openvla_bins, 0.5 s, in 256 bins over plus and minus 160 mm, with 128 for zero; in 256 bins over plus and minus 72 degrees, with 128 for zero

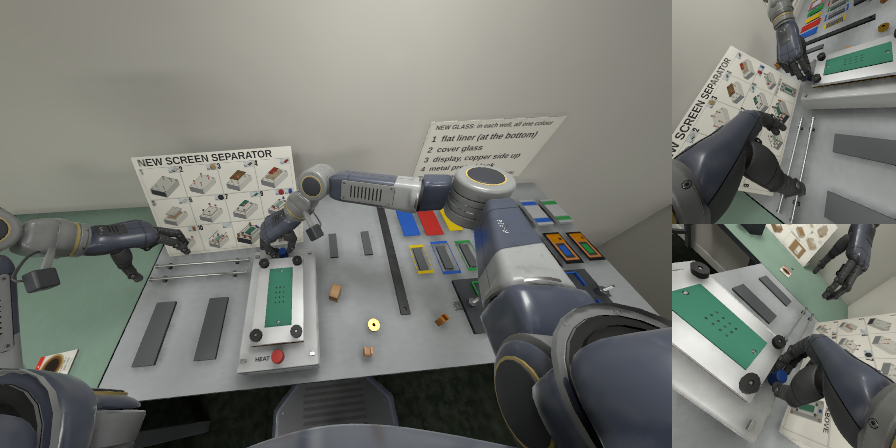R -145 72 607, 0 62 79, -97 19 -15, 17, tips 15 31 124, 24 62 126, 7 63 125, -10 40 66, -22 39 59. L -393 85 505, 0 62 78, -69 56 -45, 86, tips 15 4 125, 23 -97 126, 7 -97 125, -10 -40 66, -22 -39 60. Base. Head -6 52. Camera 622, 0 -62 -78

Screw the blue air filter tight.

128 128 129 128 134 136 1 129 138 125 127 122 125 128 122 125 128 128 124 129 129 124 128 128 128 128 128 128 228 128 128 128 128 128 128 128 128 128 128 128 128 128 128 128 128 128 128 128 128
